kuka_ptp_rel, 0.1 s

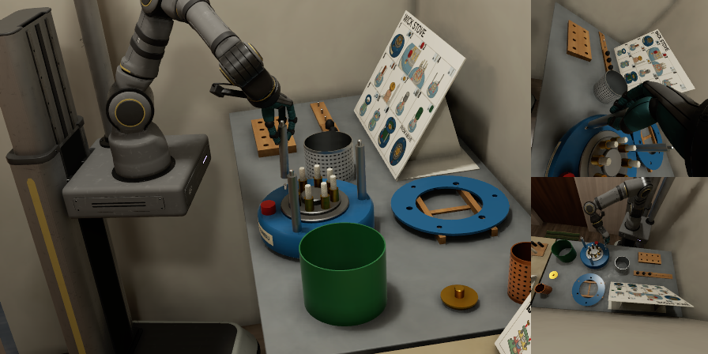R joints -17 23 -64 101 56 87 -121, 411 -133 176, -1 0 -100, 50 87 0, 8, tips 13 28 104, 20 46 104, 6 52 105. Torso joints 487. Base. Camera 605 -1354 734, -17 87 -46, 99 13 -10

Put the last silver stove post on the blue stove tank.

PTP_REL {A1 0.59, A2 0.44, A3 0.24, A4 -0.38, A5 0.24, A6 0.27, A7 -0.22}
GRIP(0.0)
